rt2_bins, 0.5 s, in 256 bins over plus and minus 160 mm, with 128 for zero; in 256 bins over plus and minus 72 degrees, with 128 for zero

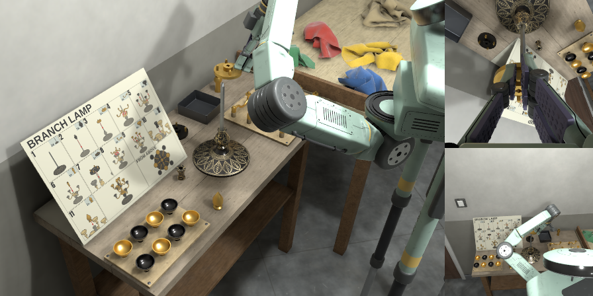R 612 -117 313, 37 15 -92, -40 92 -1, 6. Base. Camera 405 1016 981, 17 -75 -64, -97 -24 2

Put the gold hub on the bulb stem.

0 134 135 117 129 127 128 255 128 128 128
